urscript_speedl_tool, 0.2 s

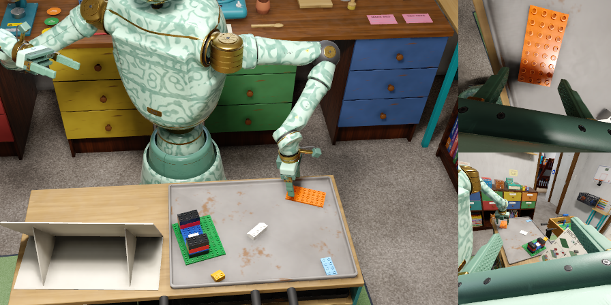R -450 1016 1326, 91 11 -40, -33 -39 -86, 110. L 246 1436 1278, 19 98 -5, -29 1 -96, 80. Base. Camera 1490, 2 71 70, 100 -2 0

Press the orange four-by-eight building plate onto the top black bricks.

speedl(in_tool([0.000, 0.000, 0.000, 0.00, 0.00, 0.00]), a=5) # right
rq_move(0) # right
speedl(in_tool([-0.001, 0.002, 0.005, 0.01, 0.01, -0.03]), a=5) # left
rq_move(70) # left
set_base([0.000, 0.000, 0.00])
